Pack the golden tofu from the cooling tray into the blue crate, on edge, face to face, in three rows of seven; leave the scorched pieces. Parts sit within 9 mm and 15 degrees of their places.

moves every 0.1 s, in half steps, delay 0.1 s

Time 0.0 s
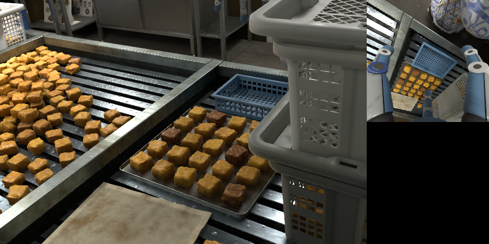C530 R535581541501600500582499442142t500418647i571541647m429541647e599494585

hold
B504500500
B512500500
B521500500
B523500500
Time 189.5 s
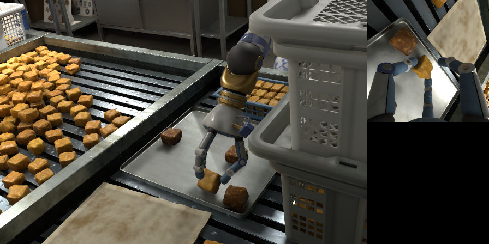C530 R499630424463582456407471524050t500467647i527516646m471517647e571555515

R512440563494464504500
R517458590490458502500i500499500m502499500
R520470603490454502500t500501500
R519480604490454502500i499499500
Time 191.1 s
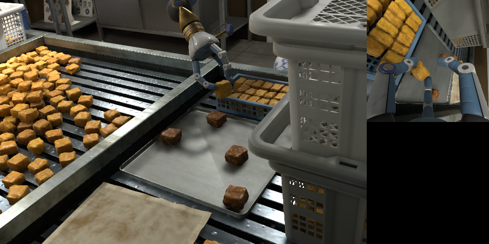C530 R516616508548559435449459424047t500468647i527515646m472517647e542537591

R510506587495460491500
R508506571497468492500
R505504554499476493500
R503502535498484495500
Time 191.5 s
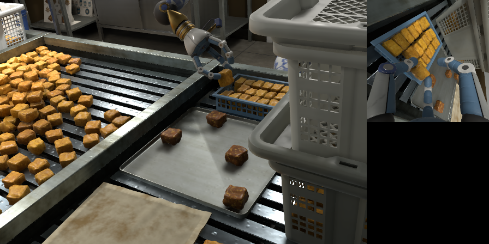C530 R519617527568553449469458415047t500468647i526515646m472517647e537542595

R501502516499492497500
hold
hold
hold
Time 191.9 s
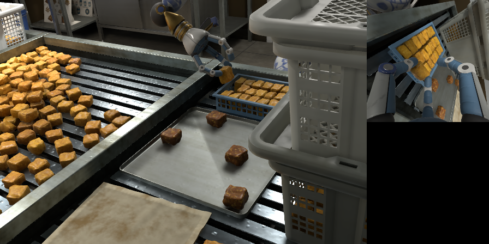C530 R520617529570552452472458414047t500468647i526515646m472517647e537543596

R508500493506500510500t500502499i498499499m503498499
R518502486513500519500
R524502483517500526500t500504499i497499499m504497499
R523504484518500527500i498499500
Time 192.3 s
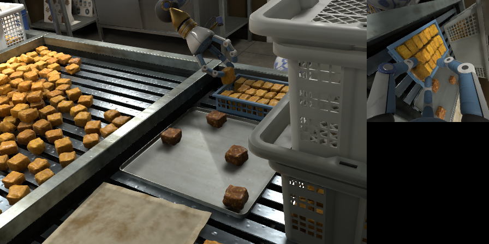C530 R523618527563564456477462410045t500468646i525514645m473516646e543536592

R523510484518500527500
R520518485517500524500
R511528490511500514500t500502499
R504534497
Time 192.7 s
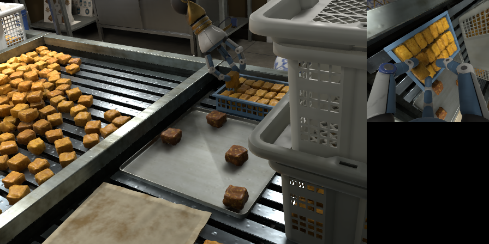C530 R527622524552578465482470406043t500469646i523514646m473516646e550530587

R499532502
R497524501
R497512501
hold
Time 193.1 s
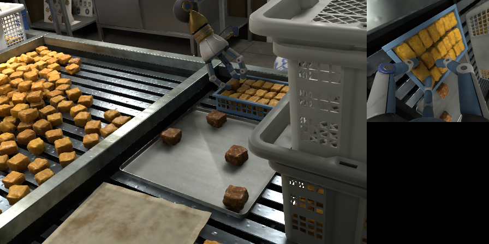C530 R526628524552578465482470406043t500469646i523514646m474516646e547532587

hold
Rm501498500
R500498500t500501500m500499500
Rt500499500m499500500
R500498500t500498500i501501500m499501500
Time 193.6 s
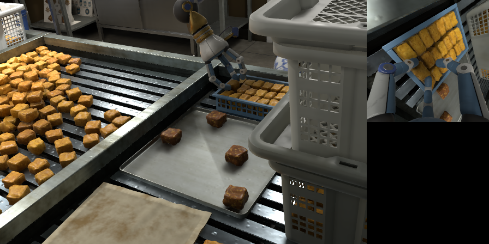C530 R526628524551578465482470406043t500469646i523514646m473516647e547532587

Rt500498500i502501500m498501500
Rt500497500i503502500m498501500
Rt500495500i507504500m495503500
Rt500489500i512507501m491505500
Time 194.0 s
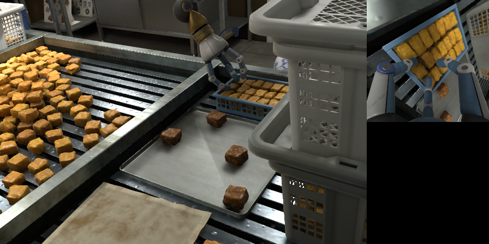C530 R526628524551578465482470406049t500466646i526515646m471518647e547532587

Rt500483500i516509501m486508500
Rt500478501i515508501m481509500
Rt500479500m482508499
Rt500483500i505503500m484506499
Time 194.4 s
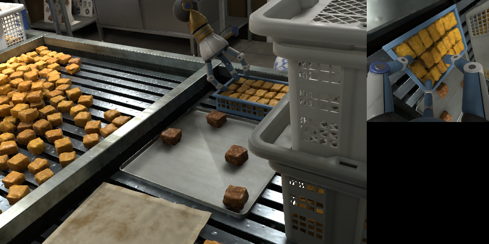C530 R526627524551578465482470406080t500451646i542524647m460525646e548531587

Rt500487499m487504499
Rm489502500
Rt500496500m495500501
Rt500502501i497498500m503496501
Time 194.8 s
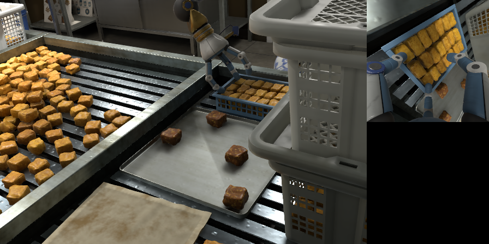C530 R527627524551578465482470406093t500444646i545526647m453529646e548531587

R498498504499500502500t500503501m505495501
R502478505501500503500i497498500
R507450508504500506500t500503500m504496500
R520428518512500517500t500501500i503502500m498501500
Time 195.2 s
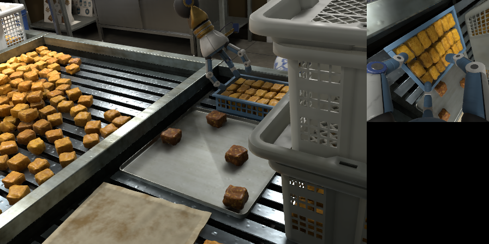C530 R527619526547582467483471406083t500448647i542524647m458524647e553528587

R530418530519500525500
R536420535522500528500
R536428535522498528500
R530444530517498524500
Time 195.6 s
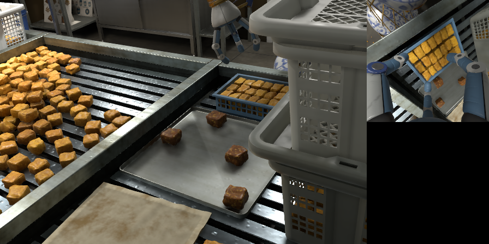C530 R534603534528594480488483402088t500448647i545526647m455526647e582516580

R521462521512500517500
R510480511507500508500
hold
hold
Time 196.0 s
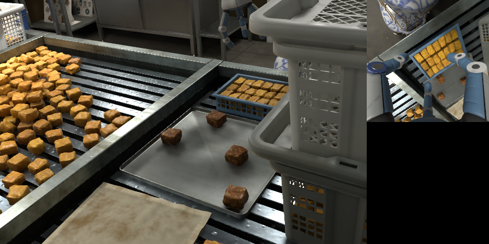C530 R536599536522596484489487402088t500448647i545526647m455526647e594514577

R500500500
hold
hold
hold
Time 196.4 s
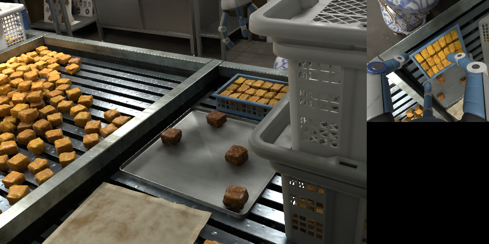C530 R536599536522596485489487401088t500448647i545526647m455526647e594514577

hold
hold
hold
hold
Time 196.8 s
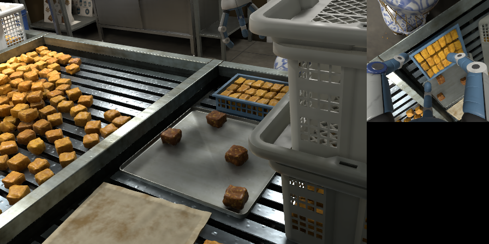C530 R536599536522596485489487401088t500448647i545526647m455526647e593514577

done
